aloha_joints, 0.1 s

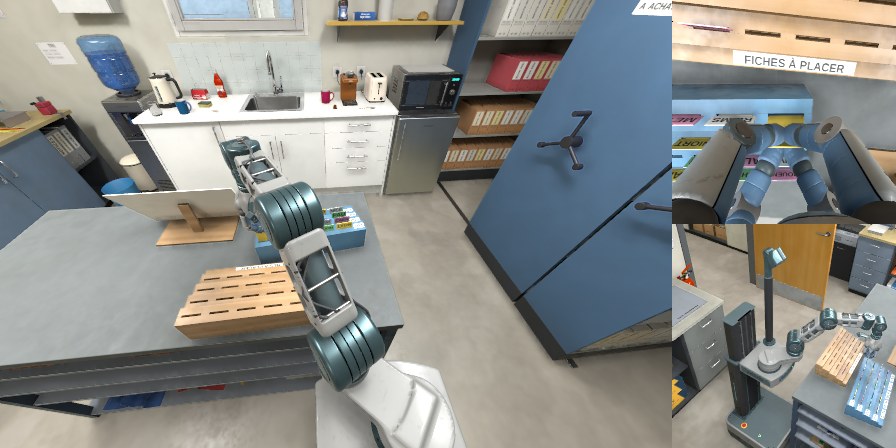R joints -49 20 33 65 -1 81 -23, 575 352 170, 1 1 -100, 61 79 1, 2, tips 0 -10 158, 11 0 157, 0 11 158, -11 0 158. Torso joints 589. Base. Camera 22 156 704, 71 -6 -70, -9 -100 0
[-0.859, 0.354, 0.583, 1.139, -0.011, 1.410, -0.401, 0.01, 0.000, -0.010, 0.158, 0.011, 0.000, 0.157, 0.000, 0.011, 0.158, -0.011, 0.000, 0.158, 0.589, 0.000, 0.000, 0.000]

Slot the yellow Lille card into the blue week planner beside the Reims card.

[-0.863, 0.359, 0.587, 1.165, -0.008, 1.380, -0.404, 0.00, 0.000, 0.002, 0.151, -0.003, 0.000, 0.149, 0.000, -0.005, 0.149, 0.006, 0.000, 0.148, 0.589, 0.000, 0.000, 0.000]
